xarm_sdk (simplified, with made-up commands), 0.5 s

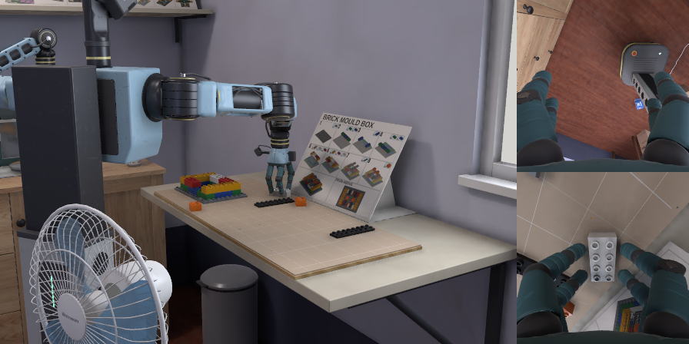R 573 -273 40, 0 0 -100, 100 -2 0, 38, tips 19 -26 131, 19 27 131, -19 27 131, -19 -28 131. L 286 420 298, 0 0 -100, 0 -100 0, 112, tips 19 66 131, 19 -66 131, -19 -66 131, -19 66 131. Base. Camera -1150 -1039 510, 88 43 -22, 44 -90 -1
right.set_servo_cartesian([573.5, -273.0, 40.0, -179.9, 0.2, 89.1])
right.set_gripper_position(285)
right.move_thumb(18.6, -26.5, 131.2)
right.move_index(18.6, 27.2, 131.2)
right.move_middle(-18.6, 26.9, 131.2)
right.move_ring(-18.6, -27.6, 131.4)
left.set_servo_cartesian([286.4, 420.1, 298.2, 180.0, 0.0, 0.0])
left.set_gripper_position(850)
left.move_thumb(18.6, 66.1, 131.0)
left.move_index(18.6, -66.1, 131.0)
left.move_middle(-18.6, -66.1, 131.0)
left.move_ring(-18.6, 66.1, 131.0)
base.move(0.0, 0.0, 0.0)

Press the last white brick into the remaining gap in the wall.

right.set_servo_cartesian([573.7, -272.9, 33.4, -180.0, 0.2, 89.1])
right.set_gripper_position(79)
right.move_thumb(18.6, 0.9, 120.9)
right.move_index(18.6, -12.2, 113.3)
right.move_middle(-18.6, -11.9, 113.5)
right.move_ring(-18.6, 12.4, 113.2)
left.set_servo_cartesian([286.2, 419.9, 298.2, 180.0, -0.1, 0.0])
